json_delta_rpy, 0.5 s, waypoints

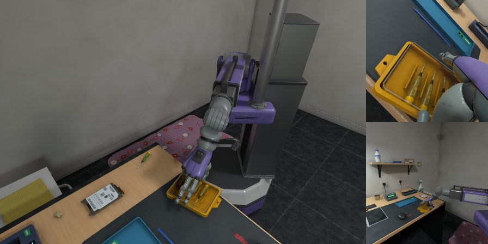R 243 620 12, -3 -4 -100, 57 82 -5, 93, tips 17 24 104, 27 140 93, 4 153 93, -9 31 78, -19 32 70. Camera 282 1109 625, 3 -81 -58, -100 -4 1

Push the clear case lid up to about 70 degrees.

{"arm": {"position": {"x": 2.1, "y": 9.9, "z": 0.0}, "rotation": {"roll": 0.1, "pitch": 0.0, "yaw": 0.0}, "thumb": {"thumb_x": 0.2, "thumb_y": -0.5, "thumb_z": -0.7}, "index": {"index_x": 0.0, "index_y": 1.0, "index_z": -1.0}, "middle": {"middle_x": 1.0, "middle_y": -2.7, "middle_z": 3.8}, "ring": {"ring_x": 0.0, "ring_y": -0.1, "ring_z": -0.4}, "little": {"little_x": 0.4, "little_y": 0.2, "little_z": 0.5}}}
